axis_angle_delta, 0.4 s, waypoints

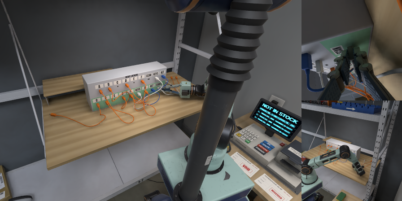R 581 -55 47, 47 88 -7, -4 -6 -100, 10. Camera -280 349 583, 78 -29 -56, -33 -94 4

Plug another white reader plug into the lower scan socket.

position: -0.3 0.0 0.0; rotation: -0.29 0.93 0.23 0.7; gripper: 3.0
